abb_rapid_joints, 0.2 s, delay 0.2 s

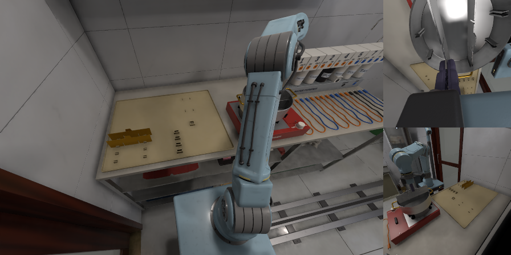R joints 13 35 -37 71 -9 97 13, 530 -317 284, 0 -1 -100, -100 0 0, 2. Torso joints 465. Base. Head -12 51. Camera 15 169 647, 62 -13 -77, -21 -98 0
MoveAbsJ [13.0,34.8,-37.3,71.0,-9.3,96.6,12.5], vmax, fine, tool0;
g_MoveTo 1.9;
Set_torso [464.9];
Set_base [0.0,0.0,0.0];
Set_head [-11.9,50.5];

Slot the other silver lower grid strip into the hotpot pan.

MoveAbsJ [13.2,35.8,-36.9,72.3,-7.4,94.1,13.1], vmax, fine, tool0;
g_MoveTo 0.0;
Set_base [0.0,-0.1,0.0];
